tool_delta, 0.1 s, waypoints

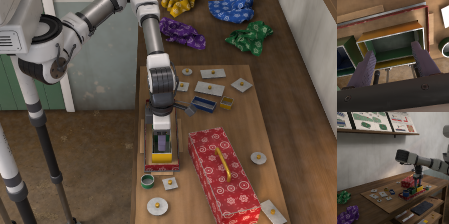R -17 952 881, 0 100 0, 3 0 -100, 59. Base. Camera 1037, 0 69 72, 100 0 0

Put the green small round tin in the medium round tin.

R491524448500500500500
